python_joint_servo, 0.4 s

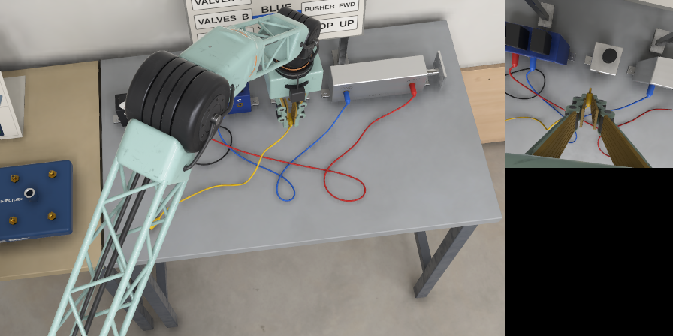R joints 35 51 82 1 48 -40, 769 -514 932, -2 2 -100, 8 -100 -2, 12. Torso joints 161. Camera -58 -397 2426, 43 -1 -90, -11 -99 -4
arm.servo_j([0.610, 0.896, 1.428, 0.011, 0.844, -0.702])
arm.gripper.move(0.012)
torso.move(0.161)

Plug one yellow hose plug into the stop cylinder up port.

arm.servo_j([0.600, 0.948, 1.352, 0.002, 0.842, -0.604])
arm.gripper.move(0.000)
